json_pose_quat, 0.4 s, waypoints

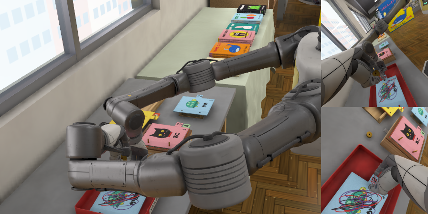R 602 193 32, 0 49 -87, 0 -87 -49, 13, tips 15 30 134, 16 71 135, 7 47 80, -11 44 71. L 554 316 213, 0 -31 -95, -17 94 -30, 16, tips 16 -33 134, 25 -65 135, 7 -65 134, -11 -47 60. Base. Camera 139 1069 816, 32 -82 -47, -94 -34 -5
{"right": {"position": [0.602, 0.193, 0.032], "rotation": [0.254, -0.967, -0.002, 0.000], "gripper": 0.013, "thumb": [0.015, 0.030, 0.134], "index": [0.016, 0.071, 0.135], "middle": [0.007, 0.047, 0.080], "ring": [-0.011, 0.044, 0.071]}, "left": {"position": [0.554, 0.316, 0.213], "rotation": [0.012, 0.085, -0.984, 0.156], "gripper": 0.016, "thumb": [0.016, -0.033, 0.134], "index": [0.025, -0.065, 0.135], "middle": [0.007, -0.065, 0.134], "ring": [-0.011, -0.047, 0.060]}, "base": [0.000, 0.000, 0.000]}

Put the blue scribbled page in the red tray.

{"right": {"position": [0.601, 0.184, 0.032], "rotation": [0.208, -0.978, -0.001, -0.002], "gripper": 0.012, "ring": [-0.011, 0.044, 0.070]}, "left": {"position": [0.554, 0.315, 0.213], "rotation": [0.012, 0.085, -0.984, 0.153], "gripper": 0.002, "thumb": [0.010, -0.047, 0.129], "index": [0.024, -0.058, 0.133], "middle": [0.007, -0.060, 0.131], "ring": [-0.011, -0.046, 0.060]}, "base": [0.000, 0.000, -0.001]}
